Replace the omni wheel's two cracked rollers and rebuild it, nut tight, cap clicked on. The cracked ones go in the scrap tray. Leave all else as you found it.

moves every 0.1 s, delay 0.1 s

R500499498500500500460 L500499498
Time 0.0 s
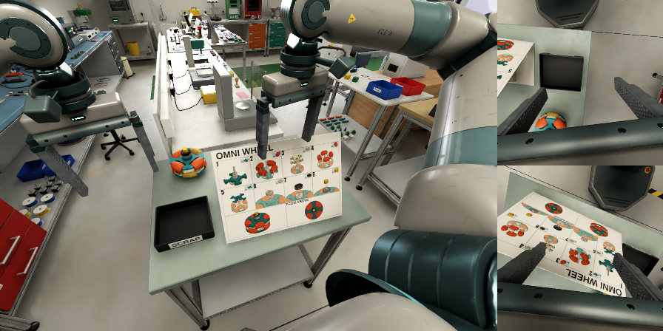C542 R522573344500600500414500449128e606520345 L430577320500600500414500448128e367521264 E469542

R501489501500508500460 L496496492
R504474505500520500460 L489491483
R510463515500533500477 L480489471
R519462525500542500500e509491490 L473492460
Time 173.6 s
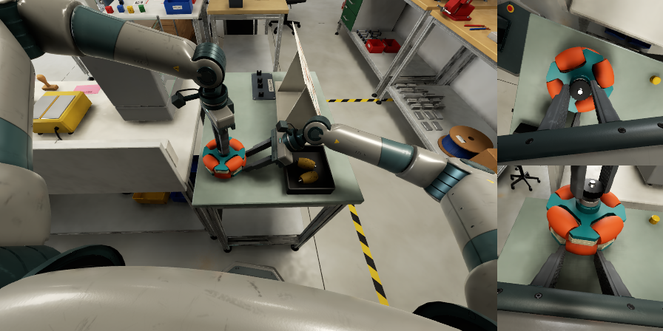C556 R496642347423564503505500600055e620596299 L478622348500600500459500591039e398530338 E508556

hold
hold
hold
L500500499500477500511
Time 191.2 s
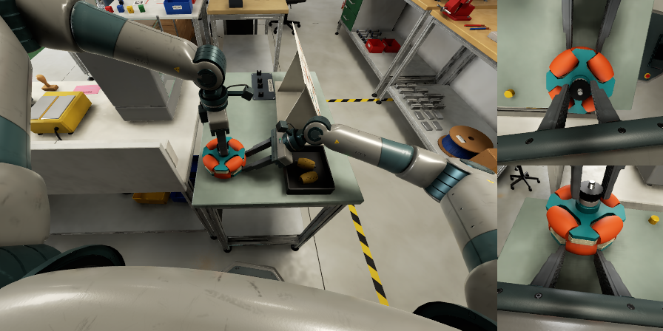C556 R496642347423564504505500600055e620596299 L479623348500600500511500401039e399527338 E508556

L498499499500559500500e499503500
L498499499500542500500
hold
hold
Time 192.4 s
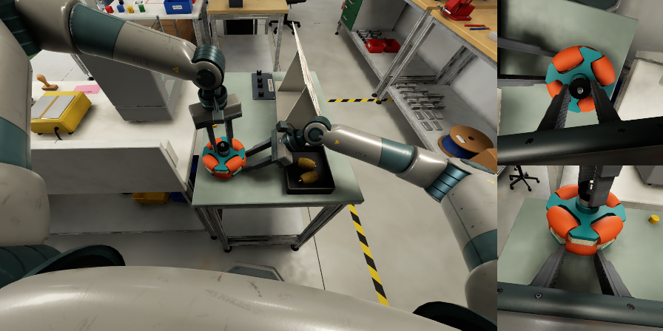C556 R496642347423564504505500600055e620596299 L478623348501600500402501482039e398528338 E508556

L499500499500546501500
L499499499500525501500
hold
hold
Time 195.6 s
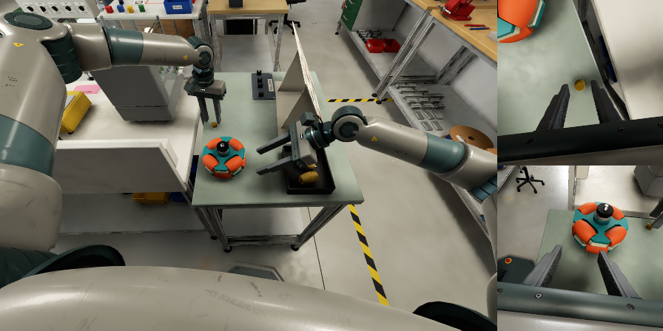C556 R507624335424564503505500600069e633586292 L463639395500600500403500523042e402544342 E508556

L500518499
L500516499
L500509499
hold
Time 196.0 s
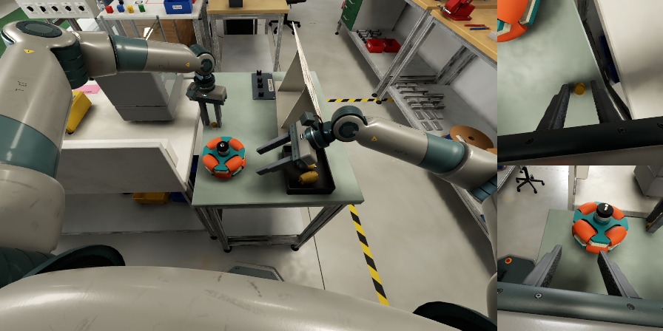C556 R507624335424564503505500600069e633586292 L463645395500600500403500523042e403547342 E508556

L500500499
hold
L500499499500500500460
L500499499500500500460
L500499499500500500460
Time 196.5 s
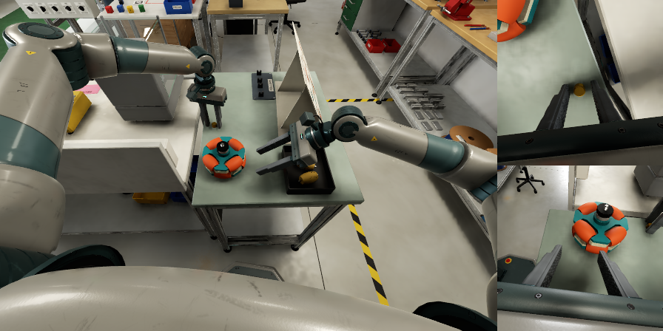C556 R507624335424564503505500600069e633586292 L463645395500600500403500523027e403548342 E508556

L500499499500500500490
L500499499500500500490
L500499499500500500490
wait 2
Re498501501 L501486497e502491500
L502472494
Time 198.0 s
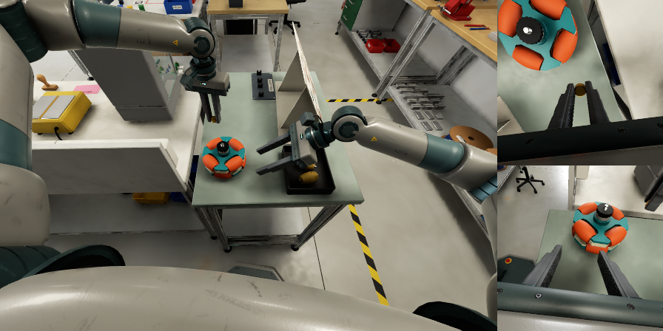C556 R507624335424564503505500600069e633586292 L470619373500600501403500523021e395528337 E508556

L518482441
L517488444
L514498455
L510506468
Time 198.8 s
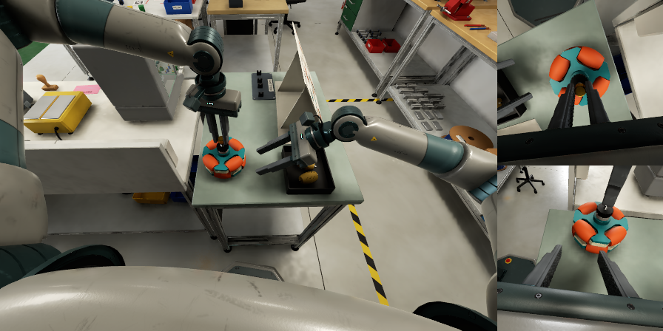C556 R507624335424564503505500600069e633586292 L478615348500600500403500523021e397525337 E508556

hold
hold
hold
L499501498
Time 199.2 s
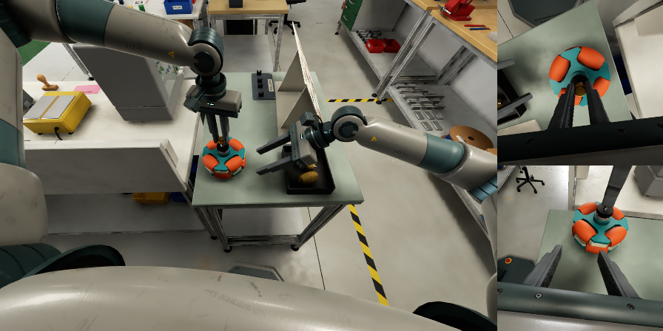C556 R507624335424564503505500600069e633586292 L478615348500600500403500523021e397524337 E508556

L499503497
L499503497
L499502497
L500503498
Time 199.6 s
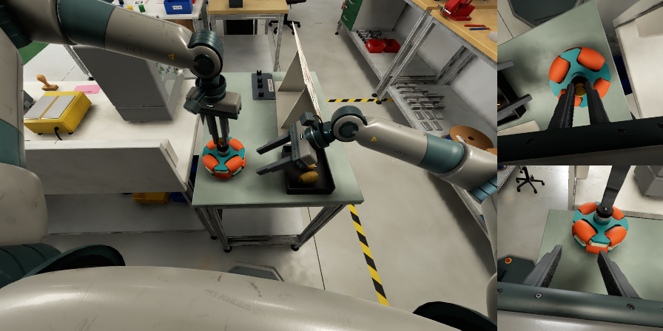C556 R507624335424564503505500600069e633586292 L478616347500600500403500523021e397525337 E508556

L500506498
L500509499
L500510499
L499510499
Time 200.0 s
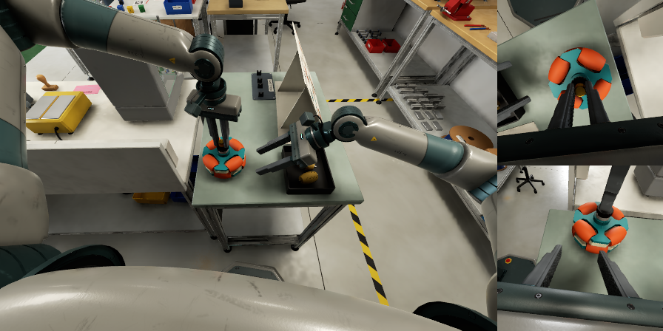C556 R507624335424564503505500600069e633586292 L478618347500600500403500523021e397526337 E508556

L499508499
L499508499
hold
L499506499
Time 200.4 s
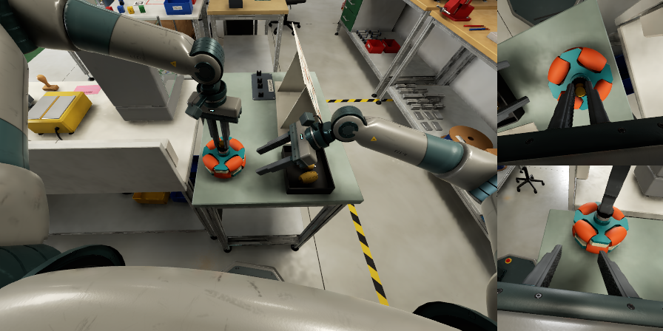C556 R507624335424564503505500600069e633586293 L478619348500600500403500523021e397527338 E508556

L498503499
L498500499
L498498499
L499497499
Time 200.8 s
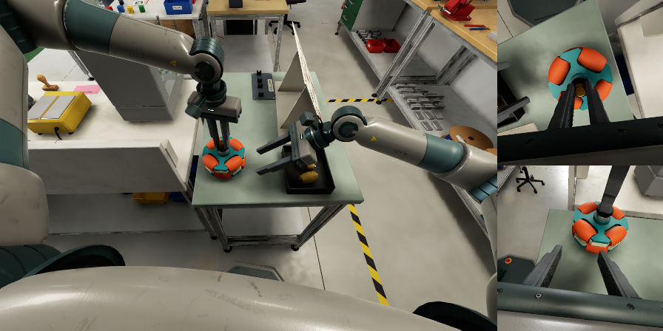C556 R507624335424564503505500600069e633586293 L478619347500600500403500523021e397527338 E508556

hold
hold
L499497499500500500521
hold
hold
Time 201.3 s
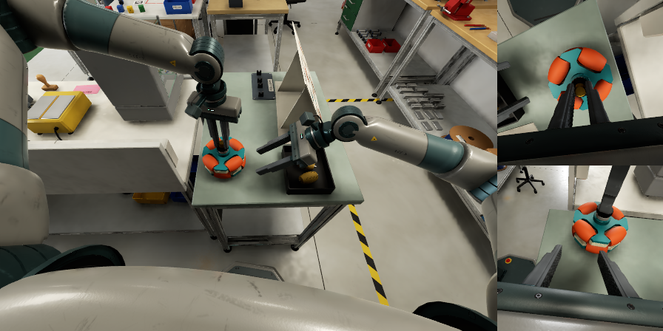C556 R507624335424564503505500600069e633586292 L478619347500600500403500523032e397527337 E508556

hold
L500498498
L499487496
L499474493
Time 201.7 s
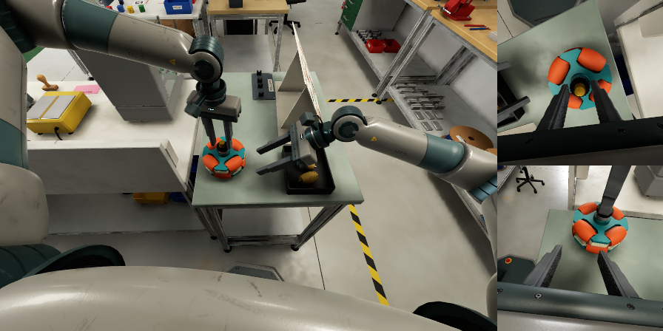C556 R507624335424564503505500600069e633586292 L478618347500600500403500523042e397526337 E508556

L498463484e496477492
L496459476e495472489
L496462474e494475489
L496469478
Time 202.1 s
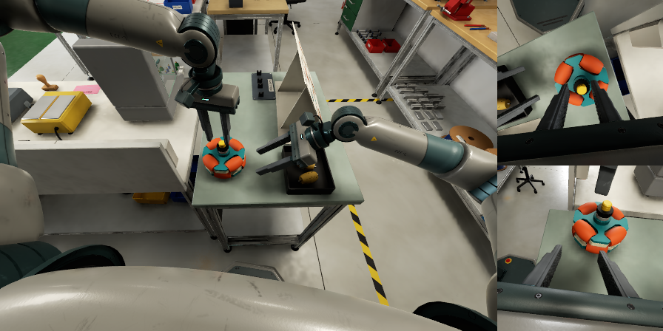C556 R507624335424564503505500600069e633586293 L477604341500600500403500523042e394517333 E508556

L498482486
hold
L500498497
hold
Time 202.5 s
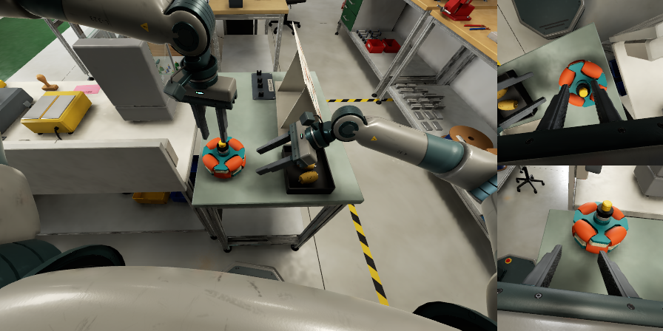C556 R507624335424564503505500600069e633586293 L476600338500600500403500523042e393514332 E508556

hold
hold
hold
hold
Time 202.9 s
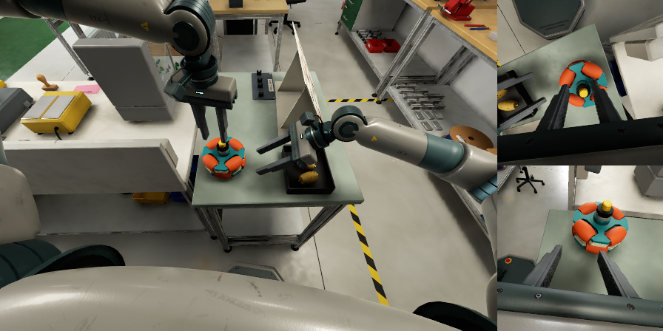C556 R507624335424564503505500600069e633586293 L476600337500600500403500523042e393514332 E508556

hold
hold
hold
hold
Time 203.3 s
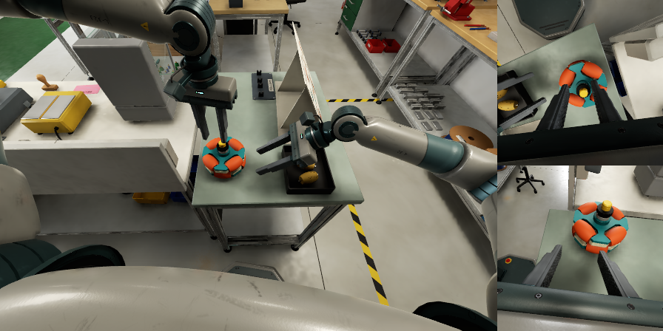C556 R507624335424564503505500600069e633586293 L476600337500600500403500523042e393514332 E508556

done
